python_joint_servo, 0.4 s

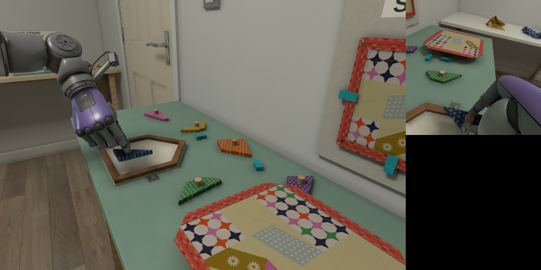R joints -25 84 34 -41 -81 128, 614 117 65, 42 5 -91, 2 -100 -5, 0, tips 16 38 122, 16 63 122, 7 32 73, -8 29 66, -17 31 59. Torso joints 596. Base. Camera 619 -396 299, 29 87 -40, 95 -32 0
arm.servo_j([-0.437, 1.474, 0.034, -0.723, -1.422, 2.242])
arm.gripper.move(0.000)
arm.move_thumb(0.016, 0.038, 0.122)
arm.move_index(0.016, 0.063, 0.122)
arm.move_middle(0.007, 0.032, 0.073)
arm.move_ring(-0.008, 0.029, 0.066)
arm.move_little(-0.017, 0.031, 0.059)
torso.move(0.596)
base.move(0.000, 0.000, 0.000)

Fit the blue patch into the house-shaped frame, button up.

arm.servo_j([-0.436, 1.443, 0.037, -0.729, -1.406, 2.267])
arm.move_thumb(0.017, 0.043, 0.120)
arm.move_index(0.016, 0.061, 0.121)
arm.move_middle(0.006, 0.034, 0.077)
arm.move_ring(-0.009, 0.029, 0.068)
arm.move_little(-0.017, 0.032, 0.063)
